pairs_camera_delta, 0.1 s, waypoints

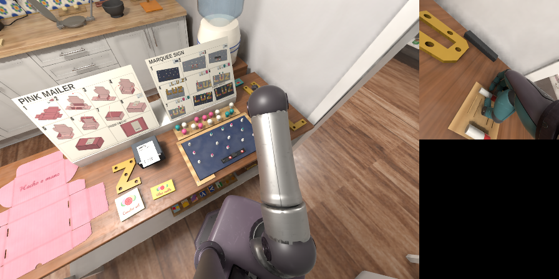R 351 -159 925, 0 51 86, 85 -45 26, 10, tips 17 29 106, 18 65 108, 6 43 74, -10 40 66, -22 39 59. Base. Camera 718, 0 -51 -86

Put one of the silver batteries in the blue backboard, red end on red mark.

position x=-2 y=-2 z=+1 rotation rx=+0.1 ry=-0.6 rz=-0.3 grip=-4 thumb thumb_x=+0 thumb_y=+5 thumb_z=+0 index index_x=+0 index_y=-5 index_z=+0 middle middle_x=+0 middle_y=+0 middle_z=+0 ring ring_x=+0 ring_y=+0 ring_z=+0 little little_x=+0 little_y=+0 little_z=+0
